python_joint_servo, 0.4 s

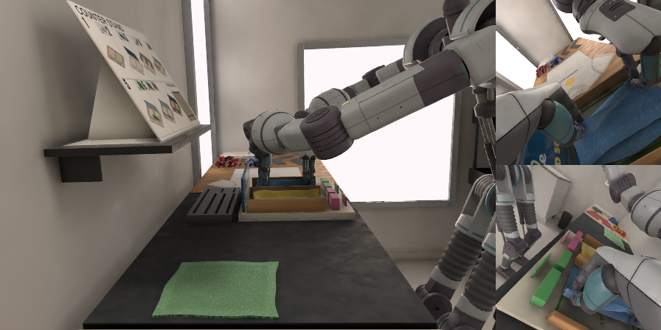R joints 58 81 -68 111 114 -54 -78, 467 -375 78, 0 1 -100, 0 100 1, 0, tips 22 41 153, 30 61 154, 6 60 153. L joints 78 -3 -79 66 76 -56 -30, 647 -358 78, 2 0 -100, 1 100 0, 1, tips 22 -43 154, 30 -65 155, 6 -63 154. Torso joints 527. Base. Camera 597 1208 434, 7 -98 -18, -100 -7 -4
right.servo_j([1.021, 1.409, -1.195, 1.932, 1.981, -0.946, -1.361])
right.gripper.move(0.000)
right.move_thumb(0.022, 0.041, 0.153)
right.move_index(0.030, 0.061, 0.154)
right.move_middle(0.006, 0.060, 0.153)
left.servo_j([1.362, -0.056, -1.372, 1.151, 1.324, -0.975, -0.517])
left.gripper.move(0.001)
left.move_thumb(0.022, -0.043, 0.154)
left.move_index(0.030, -0.065, 0.155)
left.move_middle(0.006, -0.063, 0.154)
torso.move(0.527)
base.move(0.000, 0.000, 0.000)

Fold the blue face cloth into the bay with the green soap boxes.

right.servo_j([1.016, 1.409, -1.197, 1.924, 1.984, -0.942, -1.373])
right.move_thumb(0.023, 0.058, 0.148)
right.move_index(0.029, 0.050, 0.149)
right.move_middle(0.006, 0.058, 0.151)
left.servo_j([1.399, -0.057, -1.432, 1.140, 1.380, -0.931, -0.513])
left.gripper.move(0.000)
left.move_thumb(0.023, -0.064, 0.147)
left.move_index(0.029, -0.053, 0.150)
left.move_middle(0.007, -0.058, 0.152)
